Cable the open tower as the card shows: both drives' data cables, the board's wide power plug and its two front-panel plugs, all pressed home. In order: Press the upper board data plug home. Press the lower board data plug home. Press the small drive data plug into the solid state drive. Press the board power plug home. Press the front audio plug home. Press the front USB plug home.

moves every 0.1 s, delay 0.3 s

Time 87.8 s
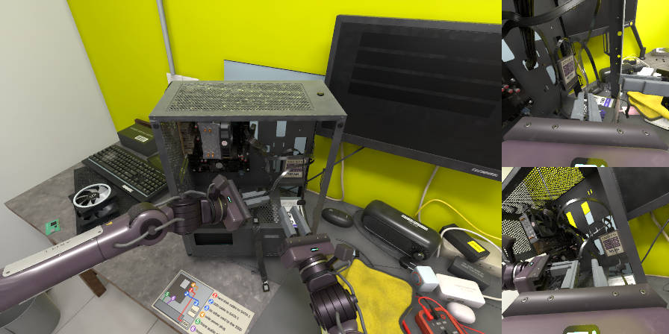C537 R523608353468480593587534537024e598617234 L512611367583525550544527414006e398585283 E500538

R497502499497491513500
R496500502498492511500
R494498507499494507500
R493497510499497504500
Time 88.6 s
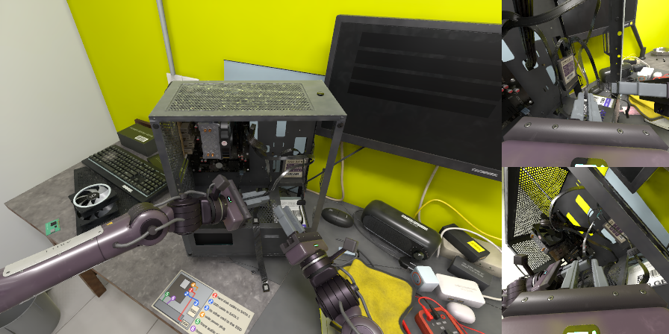C537 R520609357456475586564559549024e597617237 L512611367583525550544527414006e398585283 E500538

R500499499
hold
hold
hold
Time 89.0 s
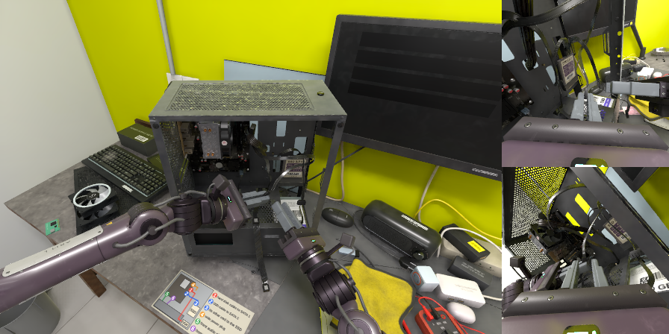C537 R519608358456476586564559549024e597617239 L512611367583525550544527414006e398585283 E500538

hold
R499499499
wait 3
R496496506502500499500
R491493513
R490492515502501499500
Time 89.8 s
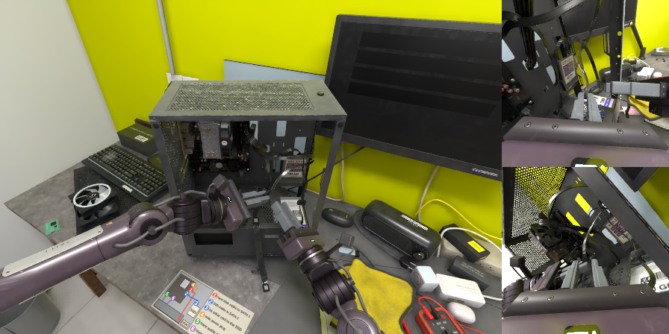C537 R519608358456476586564559549024e597617239 L512611367583525550544527414006e398585283 E500538

R492494512502501499500
R494495510
R495495508
hold
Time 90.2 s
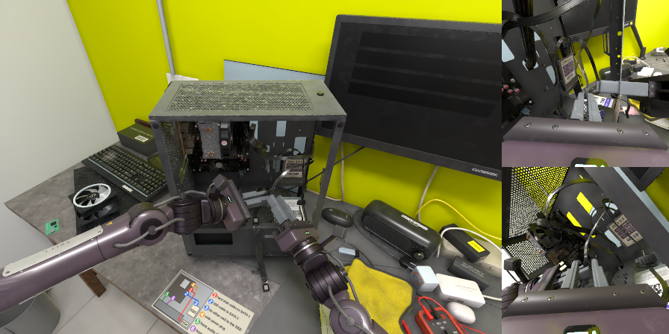C537 R516606364456474586565556550024e593619245 L512611367583525550544527414006e398585283 E500538

R499499500
hold
R500499499501500500476
hold
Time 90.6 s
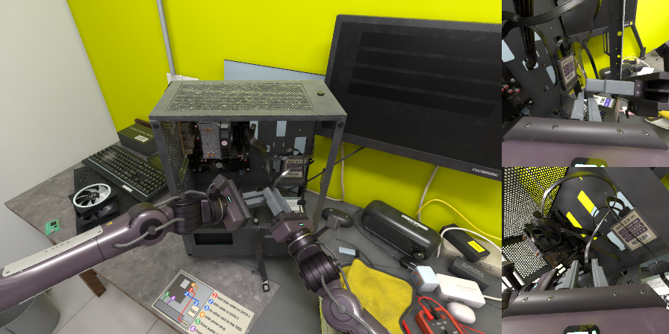C537 R514604367456473586566556551024e591619247 L512611367583525550544527414006e398585283 E500538

hold
hold
hold
hold
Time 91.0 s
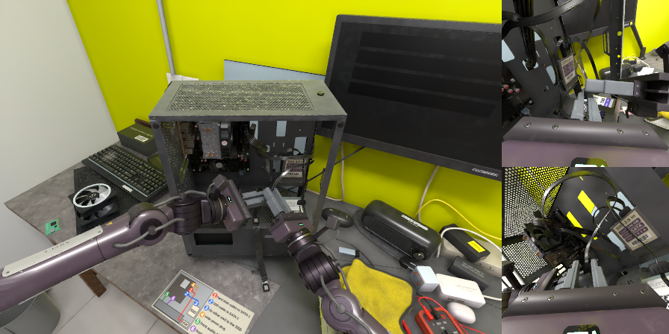C537 R514605367457473586566555551014e591619247 L512611367583525550544527414006e398585282 E500538

hold
hold
L501500499500500500514
L501500499500500500511
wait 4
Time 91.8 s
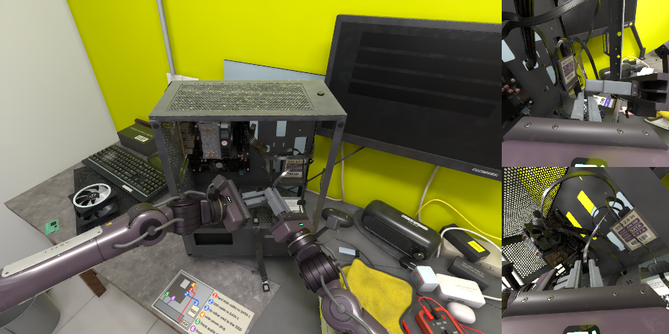C537 R514604367456473586566555551013e591619247 L512611367583525550544527414017e398585282 E500538

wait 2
L499498498
L498498498
L495498496
L490496493500499499500
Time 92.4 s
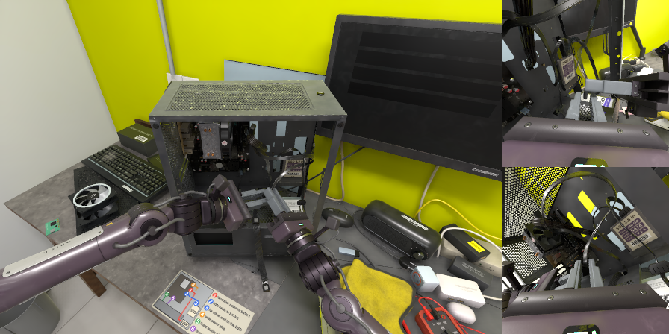C537 R514604367456473586566555551013e591619247 L512611367583525550544527414017e398585282 E500538

R500499499500500499500 L485494492499497498510
R500498499499501498500 L481492491498495496500e486495487
R501497501499504496500 L480490492497492493500
R502496504499507494500 L479490493495490491500
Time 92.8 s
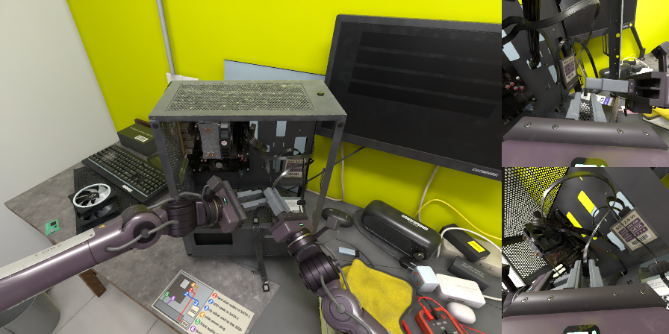C537 R514604367456473586566555551013e591619247 L508609365582524552546525415017e394584279 E500538

R503494506498510492500 L479490495494488490500
R504493508497512489500 L479490495495487489500
R504492509497513488500 L482491495496489490500
R505492509498513488500 L486493496496491493500
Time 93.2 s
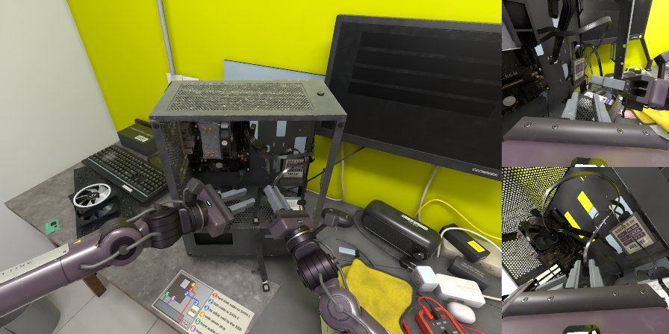C537 R515603369463479590575550543013e590620248 L499605362576518562561513422027e388583271 E500538

R505492509498514488500 L491495498497494496500
R506492509498514488500 L496498498499497498500
R507492509498513488500 L498499499500499499500
R510489511499513488500
